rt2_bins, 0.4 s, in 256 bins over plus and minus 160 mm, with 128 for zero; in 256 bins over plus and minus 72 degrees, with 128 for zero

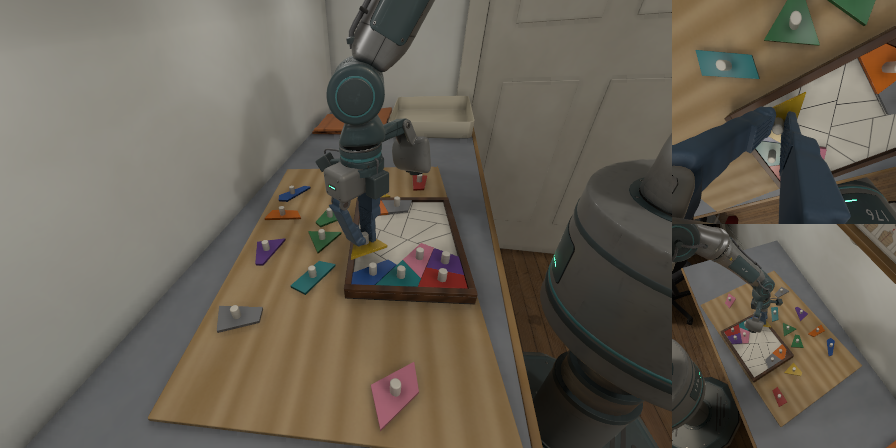R 463 238 81, -1 -2 -100, -26 -97 2, 12. Base. Camera 222 606 428, 52 -62 -59, -80 -59 -8

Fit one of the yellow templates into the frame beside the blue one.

0 128 124 111 128 128 130 231 128 128 128
